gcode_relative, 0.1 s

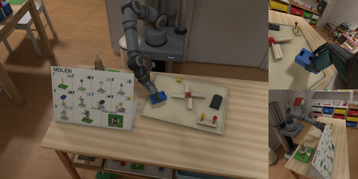R 562 64 90, -17 30 -94, 87 50 0, 24, tips 13 14 104, 13 65 105, 5 36 56. Base. Camera 1363 127 1055, -65 -15 -75, -17 98 -5

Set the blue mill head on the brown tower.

G91 G1 X-0.8 Y-1.4 Z17.3 A0.0 B0.0 C-4.2 S9.3
M100 (middle) 0.0 0.1 -1.5
